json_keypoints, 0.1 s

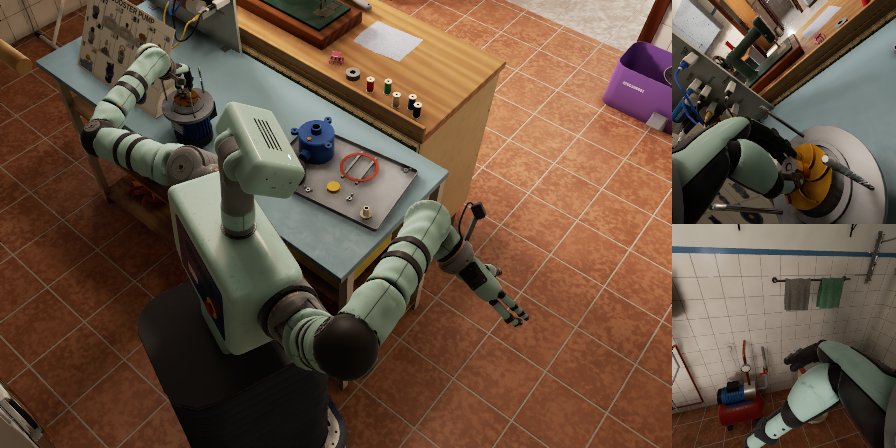R 368 -392 480, 68 -20 -71, -27 -96 2, 81, tips 13 -10 103, 18 89 104, 3 90 105. L 172 750 190, 0 0 -100, -75 -66 0, 17, tips 12 -24 105, 20 -53 105, 6 -54 106. Base. Camera -208 -745 1438, 32 53 -79, 86 -51 1
{"right": {"points": [286.7, -368.2, 565.2, 381.4, -343.6, 479.4, 354.7, -440.6, 481.1], "thumb": [12.6, -10.3, 103.3], "index": [17.8, 89.0, 104.3], "middle": [3.4, 89.7, 105.3]}, "left": {"points": [171.8, 749.2, 310.4, 157.9, 737.4, 190.4, 185.9, 761.8, 190.5], "thumb": [12.1, -23.7, 104.6], "index": [20.4, -52.7, 105.4], "middle": [5.6, -54.4, 105.8]}, "base": [0.0, 0.0, 0.000]}

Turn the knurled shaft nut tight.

{"right": {"points": [286.8, -368.0, 565.5, 381.3, -343.2, 479.5, 354.7, -440.2, 481.1]}, "left": {"points": [172.5, 750.2, 309.7, 162.6, 745.1, 189.8, 181.1, 754.3, 189.6], "thumb": [13.7, -36.6, 100.6], "index": [18.9, -47.6, 103.4], "middle": [5.5, -48.5, 102.8]}, "base": [-0.1, 0.0, 0.000]}
